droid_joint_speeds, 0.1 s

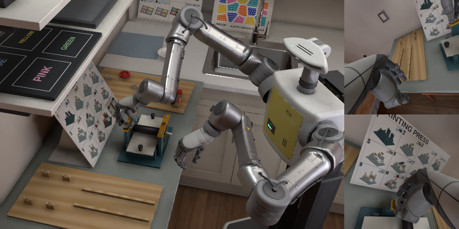R joints 117 54 -120 111 80 -76 130, 681 -246 146, -1 -1 -100, 59 -81 0, 26, tips 15 29 133, 26 70 134, 7 72 135, -11 47 60. L joints 83 50 -63 140 62 -101 101, 526 59 183, 0 -1 -100, -100 3 0, 30, tips 15 -28 134, 25 -74 135, 7 -73 135, -11 -74 131. Torso joints 727. Base. Camera 1001 1096 1235, -29 -75 -60, -95 32 6

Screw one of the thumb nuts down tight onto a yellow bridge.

[-0.13, 0.65, -0.07, 0.32, -0.95, 1.26, -1.78, 0.74, 0.000, 0.000, 0.000, 0.000, 0.000, 0.000, 0.000, 0.000, 0.000, 0.000, 0.000, 0.000, 0.00, 0.01, 0.01, 0.00, 0.01, 0.00, -0.01, 0.72, 0.000, 0.000, 0.000, 0.000, 0.000, 0.000, 0.000, 0.000, 0.000, 0.000, 0.000, 0.000, -0.003, 0.000, 0.000, 0.00]
